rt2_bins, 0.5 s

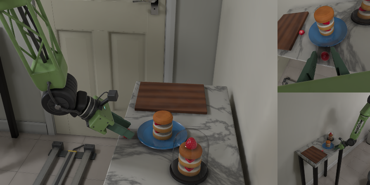R 826 1 19, 69 -33 -64, -43 -90 0, 41. Base. Camera 361 -632 604, 54 68 -50, 78 -62 -1

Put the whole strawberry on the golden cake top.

0 128 128 122 128 128 126 155 128 128 128
